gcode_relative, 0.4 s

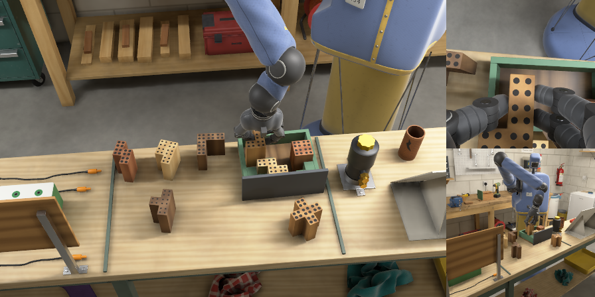R 683 -120 137, -28 -17 -94, -56 83 2, 21, tips 0 -22 175, 15 21 177, -15 22 178. Base. Camera 1534 279 1258, -53 -33 -78, -49 87 -3

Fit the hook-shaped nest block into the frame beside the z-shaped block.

G91 G1 X0.1 Y0.1 Z-2.4 A0.0 B0.0 C0.0 S6.6
